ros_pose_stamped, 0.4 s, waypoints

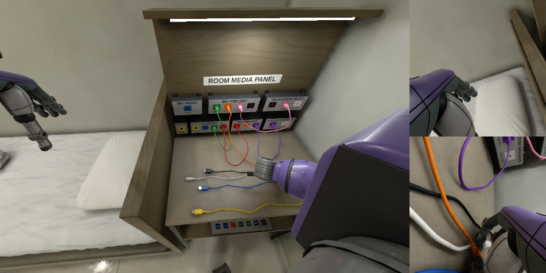R 222 -502 804, -54 -40 -74, 53 -84 7, 0, tips 18 35 106, 23 56 108, 7 43 71, -10 40 63. L 468 153 1187, 0 0 -100, -100 0 0, 96, tips 15 12 123, 21 -106 124, 4 -106 125, -13 -107 122. Base. Head -27 46. Camera 130 -36 1376, 62 -31 -72, -45 -89 0
right_pose: {position: {x: 0.2222, y: -0.5022, z: 0.8041}, orientation: {x: 0.899, y: 0.248, z: -0.338, w: 0.130}}
right_gripper: {position: 0.0000}
right_thumb: {thumb_x: 0.0175, thumb_y: 0.0349, thumb_z: 0.1057}
right_index: {index_x: 0.0227, index_y: 0.0563, index_z: 0.1078}
right_middle: {middle_x: 0.0065, middle_y: 0.0435, middle_z: 0.0713}
right_ring: {ring_x: -0.0101, ring_y: 0.0403, ring_z: 0.0630}
left_pose: {position: {x: 0.4677, y: 0.1529, z: 1.1873}, orientation: {x: 0.707, y: -0.707, z: 0.001, w: 0.000}}
left_gripper: {position: 0.0960}
left_thumb: {thumb_x: 0.0151, thumb_y: 0.0120, thumb_z: 0.1231}
left_index: {index_x: 0.0211, index_y: -0.1057, index_z: 0.1242}
left_middle: {middle_x: 0.0040, middle_y: -0.1062, middle_z: 0.1253}
left_ring: {ring_x: -0.0125, ring_y: -0.1069, ring_z: 0.1215}
base: {forward: 0.0000, left: 0.0000, turn_left: 0.000}
head: {pan: -0.467, tilt: 0.799}

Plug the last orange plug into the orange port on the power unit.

right_pose: {position: {x: 0.2215, y: -0.4993, z: 0.7991}, orientation: {x: 0.898, y: 0.253, z: -0.339, w: 0.125}}
right_thumb: {thumb_x: 0.0184, thumb_y: 0.0448, thumb_z: 0.1006}
right_index: {index_x: 0.0209, index_y: 0.0462, index_z: 0.1024}
right_middle: {middle_x: 0.0065, middle_y: 0.0435, middle_z: 0.0674}
right_ring: {ring_x: -0.0101, ring_y: 0.0408, ring_z: 0.0594}
left_pose: {position: {x: 0.4682, y: 0.1525, z: 1.1874}, orientation: {x: 0.707, y: -0.707, z: 0.001, w: 0.000}}
